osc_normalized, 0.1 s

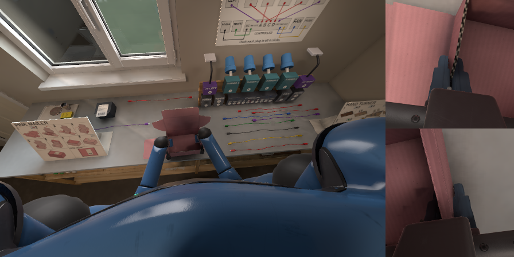R 444 -129 35, 23 -1 -97, -5 -100 0, 13. L 462 109 39, 38 -2 -93, -3 -100 1, 6. Base. Camera 93 -11 887, 48 -8 -88, -16 -99 0

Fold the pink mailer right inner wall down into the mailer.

[0.006, 0.003, 0.000, 0.000, 0.000, 0.000, 0.86, 0.000, 0.000, 0.000, 0.000, 0.000, 0.000, 1.00, 0.000, 0.000, 0.000]
